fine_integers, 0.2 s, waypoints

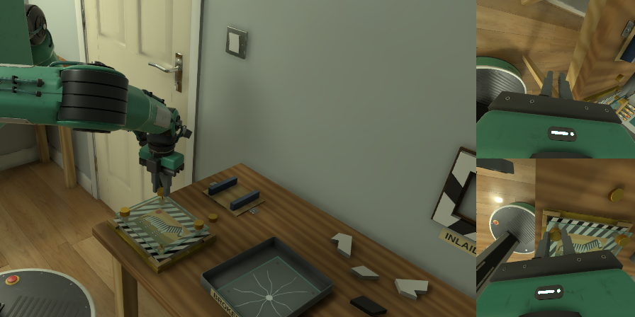R 511 52 873, 0 1 -100, 92 -39 -1, 24. L 483 216 779, 38 -33 -86, 65 -56 51, 13. Base. Camera 713 -883 1529, 0 87 -49, 99 6 10
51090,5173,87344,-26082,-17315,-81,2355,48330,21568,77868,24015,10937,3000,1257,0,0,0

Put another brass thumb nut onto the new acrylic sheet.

51131,5136,87077,-26084,-17310,-84,0,48325,21585,77864,24017,10938,2997,1257,6,-2,-3
